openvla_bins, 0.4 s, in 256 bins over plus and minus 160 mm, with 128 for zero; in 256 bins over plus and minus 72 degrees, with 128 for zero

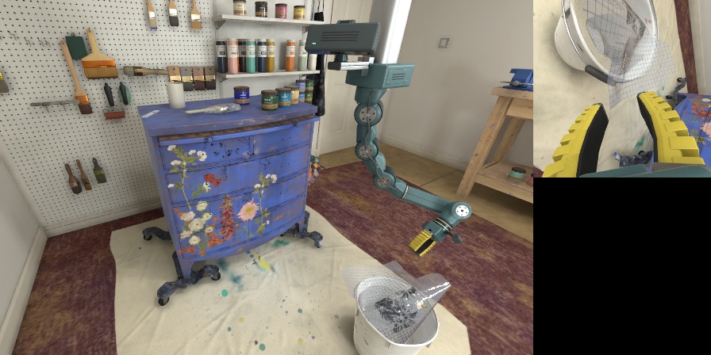R 610 302 1003, -67 73 12, -66 -51 -55, 41. Base. Camera 1119, 1 -88 -47

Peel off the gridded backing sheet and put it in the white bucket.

113 161 143 128 128 128 112 128 128 128
